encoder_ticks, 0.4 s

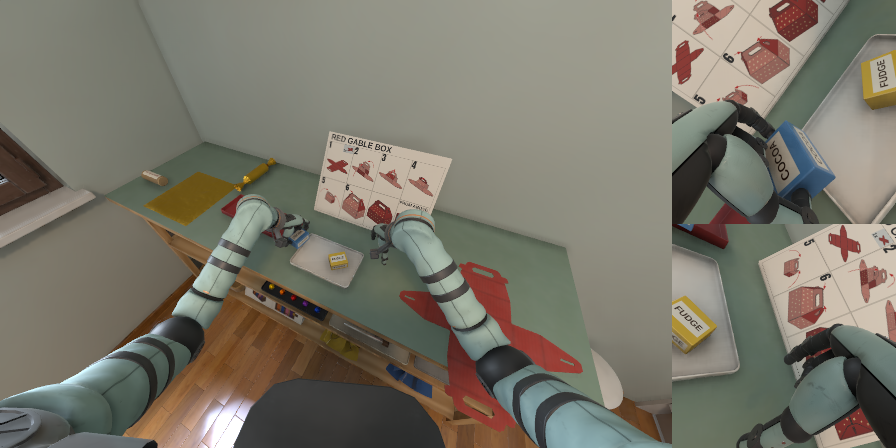R joints 31 13 -23 104 46 -104 52, 498 -83 111, 0 0 -100, 96 29 0, 52, tips 13 -5 104, 13 83 105, 5 37 63. L joints 31 19 -11 92 60 -91 16, 539 162 88, 1 0 -100, -83 55 -1, 32, tips 13 -10 92, 13 -72 97, 5 -37 54. Torso joints 317. Base. Head 4 44. Camera 105 6 627, 68 6 -73, 8 -100 0
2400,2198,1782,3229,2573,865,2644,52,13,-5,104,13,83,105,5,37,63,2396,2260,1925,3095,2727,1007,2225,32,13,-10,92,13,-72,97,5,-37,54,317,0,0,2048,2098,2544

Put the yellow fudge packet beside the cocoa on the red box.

2514,2187,1612,3098,2532,960,2776,52,13,-5,104,13,83,105,5,37,63,2316,2348,2001,3250,2847,894,2294,18,14,-16,91,14,-65,97,5,-37,54,317,0,0,2048,2098,2544
